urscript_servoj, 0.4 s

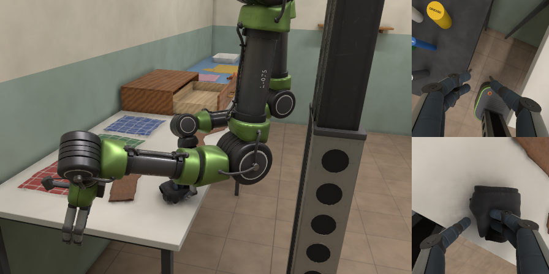R joints -38 -13 102 21 -93 79, 315 -41 39, 24 -20 -95, 72 -62 31, 34, tips 0 -26 146, 12 25 147, -12 26 147. L joints 36 -3 108 43 -105 77, 433 373 150, 20 6 -98, 26 -97 0, 34, tips 0 26 145, 12 -25 147, -12 -25 147. Torso joints 751. Base. Camera 21 938 642, 20 -91 -37, -97 -23 3
servoj([-0.6603, -0.2289, 1.7739, 0.3751, -1.6165, 1.3730]) # right
rq_move(187) # right
set_thumb([0.000, -0.026, 0.146]) # right
set_index([0.012, 0.025, 0.147]) # right
set_middle([-0.012, 0.026, 0.147]) # right
servoj([0.6243, -0.0601, 1.8926, 0.7511, -1.8411, 1.3373]) # left
rq_move(187) # left
set_thumb([0.000, 0.026, 0.145]) # left
set_index([0.012, -0.025, 0.147]) # left
set_middle([-0.012, -0.025, 0.147]) # left
set_torso([0.751])
set_base([0.000, 0.000, 0.0000])

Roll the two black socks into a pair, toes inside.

servoj([-0.5890, -0.2149, 1.7600, 0.4753, -1.6718, 1.3170]) # right
rq_move(177) # right
set_thumb([0.000, -0.028, 0.146]) # right
set_index([0.012, 0.027, 0.147]) # right
set_middle([-0.012, 0.029, 0.147]) # right
servoj([0.6247, -0.0608, 1.8936, 0.7513, -1.8415, 1.3371]) # left
rq_move(186) # left
set_base([0.000, 0.000, 0.0001])
